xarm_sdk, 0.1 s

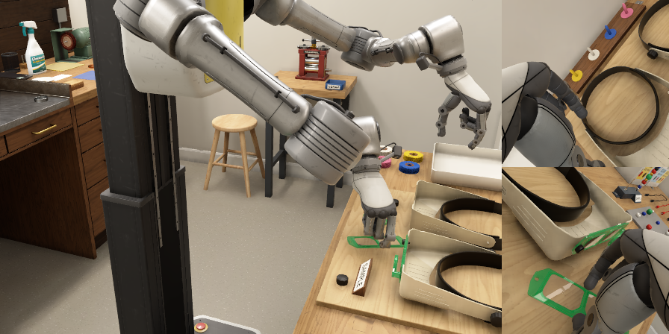R 497 -60 889, 1 -1 -100, 48 -88 2, 19, tips 16 25 122, 18 73 124, 7 48 70, -11 46 61. L 629 162 1065, -14 8 -99, -94 32 16, 36, tips 13 -15 134, 17 -87 135, 7 -47 80, -11 -43 71. Base. Camera 571 -1009 1466, -33 85 -40, 93 36 0
right.set_servo_cartesian([497.4, -60.0, 889.3, 179.0, -0.2, 28.5])
right.set_gripper_position(157)
right.move_thumb(15.5, 25.4, 122.4)
right.move_index(18.1, 73.4, 124.0)
right.move_middle(6.5, 48.1, 69.8)
right.move_ring(-10.6, 46.0, 61.3)
left.set_servo_cartesian([628.9, 162.4, 1065.0, 170.7, 1.6, -108.9])
left.set_gripper_position(295)
left.move_thumb(12.7, -14.8, 134.0)
left.move_index(16.5, -86.9, 135.0)
left.move_middle(7.1, -47.1, 80.0)
left.move_ring(-10.6, -43.4, 71.1)
base.move(0.0, 0.0, 0.0)

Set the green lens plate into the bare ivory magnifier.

right.set_servo_cartesian([495.6, -60.0, 899.5, 179.0, -0.1, 29.6])
right.set_gripper_position(35)
right.move_thumb(15.6, 30.6, 121.3)
right.move_index(18.8, 67.9, 122.3)
right.move_middle(6.5, 48.1, 69.7)
right.move_ring(-10.6, 45.5, 61.7)
left.set_servo_cartesian([629.2, 162.4, 1064.7, 170.7, 1.6, -108.9])
left.set_gripper_position(300)
left.move_thumb(12.6, -14.1, 134.0)
left.move_index(16.4, -87.5, 135.5)
left.move_middle(7.1, -47.3, 79.8)
left.move_ring(-10.6, -43.4, 71.2)
base.move(0.0, -0.1, 0.0)
